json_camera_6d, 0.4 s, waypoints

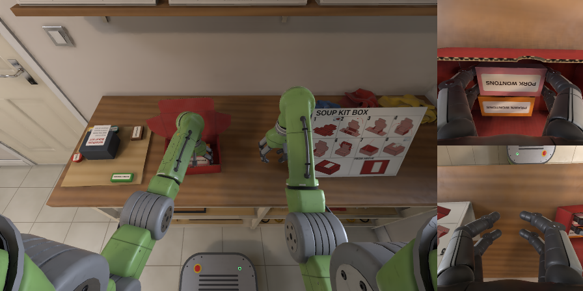R 197 37 679, 0 57 82, -100 1 0, 32, tips 18 -24 146, 18 24 147, -18 24 147, -18 -24 147. L -95 71 836, 0 57 82, -100 6 -4, 105, tips 18 62 148, 18 -59 147, -18 -59 147, -18 62 147. Base. Head 0 55. Camera 749, 0 -57 -82
{"right": {"position": [0.197, 0.037, 0.679], "rotation": [0.009, 0.821, -0.571, -1.000, 0.010, -0.001], "gripper": 0.032, "thumb": [0.018, -0.024, 0.146], "index": [0.018, 0.024, 0.147], "middle": [-0.018, 0.024, 0.147], "ring": [-0.018, -0.024, 0.147]}, "left": {"position": [-0.095, 0.071, 0.836], "rotation": [0.074, 0.819, -0.569, -0.997, 0.060, -0.043], "gripper": 0.105, "thumb": [0.018, 0.062, 0.148], "index": [0.018, -0.059, 0.147], "middle": [-0.018, -0.059, 0.147], "ring": [-0.018, 0.062, 0.147]}, "base": [0.000, 0.000, 0.000], "head": [0.000, 0.961]}

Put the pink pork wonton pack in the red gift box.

{"right": {"position": [0.196, 0.037, 0.679], "rotation": [0.016, 0.816, -0.577, -1.000, 0.009, -0.014], "gripper": 0.031, "thumb": [0.018, -0.023, 0.147], "index": [0.018, 0.024, 0.147], "middle": [-0.018, 0.024, 0.146], "ring": [-0.018, -0.024, 0.147]}, "left": {"position": [-0.095, 0.072, 0.836], "rotation": [0.074, 0.816, -0.573, -0.997, 0.061, -0.043], "gripper": 0.117, "thumb": [0.018, 0.068, 0.147], "index": [0.018, -0.065, 0.147], "middle": [-0.018, -0.066, 0.147], "ring": [-0.018, 0.068, 0.147]}, "base": [0.000, 0.000, 0.000], "head": [-0.001, 0.961]}
